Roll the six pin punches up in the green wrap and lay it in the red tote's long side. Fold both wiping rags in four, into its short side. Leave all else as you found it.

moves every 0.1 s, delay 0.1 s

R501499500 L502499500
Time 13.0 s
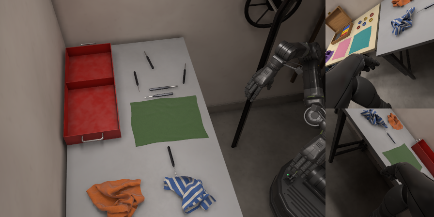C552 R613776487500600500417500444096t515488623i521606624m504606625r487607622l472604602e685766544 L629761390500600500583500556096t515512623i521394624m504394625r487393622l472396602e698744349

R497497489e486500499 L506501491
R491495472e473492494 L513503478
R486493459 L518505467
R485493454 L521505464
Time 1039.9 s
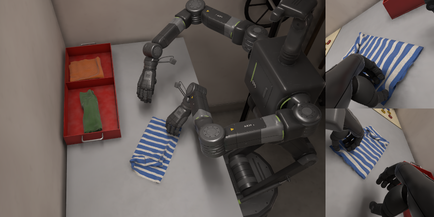C552 R485789494499600494475494403040t515519624i521574625m504574625r487575622l472577609e542726575 L513805459498600498578503563017t514472624i521439625m504441626r487443622l472439610e545740399

L500501497t501495500i500505500m500506500r500506500l500506500
L500501497t501494500i500505500m500506500r500506500l500506500
Lt501494500i500505500m500506499r500506500l500506499
L500501498t500494500i500506500m500506499l500506499
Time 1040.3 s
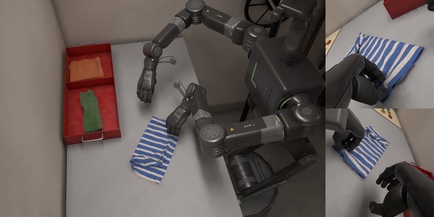C552 R485789494499600494475494403040t515519624i521574625m504574625r487575622l472577609e542726575 L512805458498600498578503563006t515467625i521444626m504447626r487450622l472447610e545739399

Lt500493499i500506499m500505499
Lt500492500i500507499
Lt500496499i500504499m500501500
Lt502481493i499511496m501505497
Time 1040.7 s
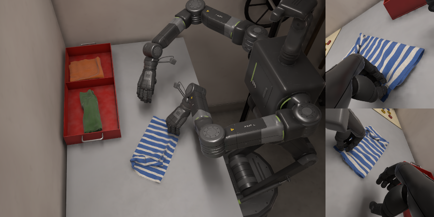C552 R485789494499600494475494403040t515519624i521574625m504574625r487575622l472577609e542726575 L512805458497600498578503563000t515464626i521448626m504452626r487453622l472451609e545739399

Lt504465483i498520491m501510495
Lt506456475i497526487m501513493
hold
hold
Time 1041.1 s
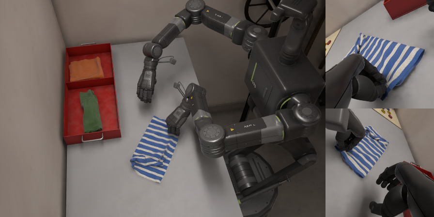C552 R485789494499600494475494403040t515519624i521574625m504574625r487575622l472577609e542726575 L512805458497600498578503563000t515462625i521449626m504453625r487453622l472452609e545739399

hold
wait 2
L501498499
L501495499
L500492499500500501500
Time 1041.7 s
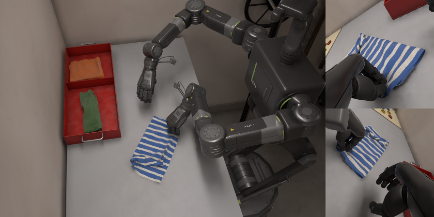C552 R485789494499600494475494403040t515519624i521574625m504574625r487575622l472577609e542726575 L512805458497600498578503563000t515462625i521449626m505453625r487453622l472452609e545739399

L500491499
L500490499t506457475
L500490499
L500490498499500501500
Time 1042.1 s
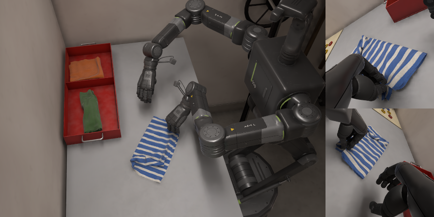C552 R485789494499600494475494403040t515519624i521574625m504574625r487575622l472577609e542726575 L511801458497600498578504563000t515462625i521449626m505455624r487453622l472452609e544737398

L501491498
L501491499
L500491499
hold
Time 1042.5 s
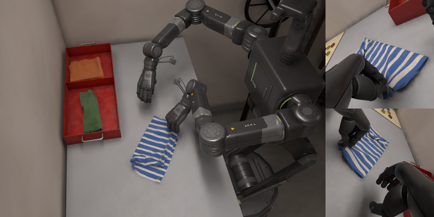C552 R485789494499600494475494403040t515519624i521574625m504574625r487575622l472577609e542726575 L511798457496600497578505563000t515462625i521449626m505455624r487453622l472452609e544736398

L501497499
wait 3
L501499499
L501499498
hold
hold
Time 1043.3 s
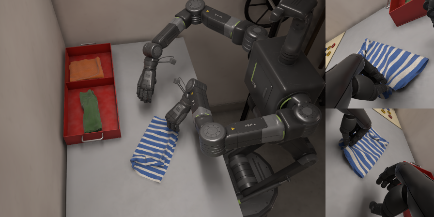C552 R485789494499600494475494403040t515519624i521574625m504574625r487575622l472577609e542726575 L511797457496600497578505563000t515462625i521449626m505455624r487453622l472452609e544736398

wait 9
L501498499498503503500
L501496499497506505500
L501495500497508506500
L501495500497508506500
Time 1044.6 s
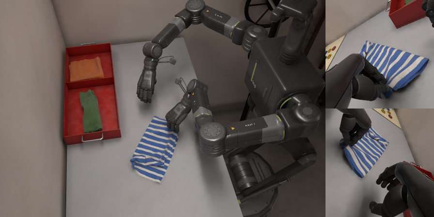C552 R485789494499600494475494403040t515519624i521574625m504574625r487575622l472577609e542726575 L511797457491599495580510559000t515461625i521448626m505455624r487453622l472452609e544734397

L500495499496508506500e499490501
L500495499496508506500
L501495500497508506500
L501495500497508507500
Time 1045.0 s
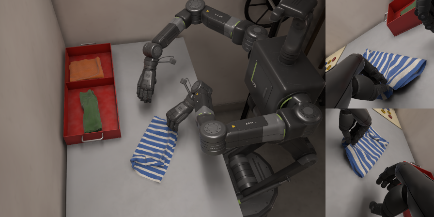C552 R485789494499600494475494403040t515519624i521574625m504574625r487575622l472577609e542726575 L510795457482598491585520548000t515461625i521448626m505456624r487453622l472452609e544731397

L500494499496508507500
L500495499496508506500
L501496499497508506500
L501496499497508506500
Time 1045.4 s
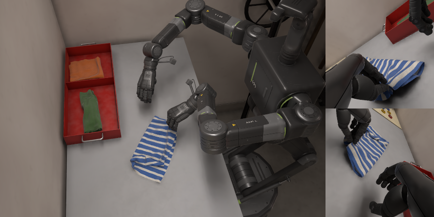C552 R485789494499600494475494403040t515519624i521574625m504574625r487575622l472577609e542726575 L510793457473596489588529537000t515461625i521448626m505456624r487453622l472452609e544729396

hold
L501498499499502501500
hold
hold
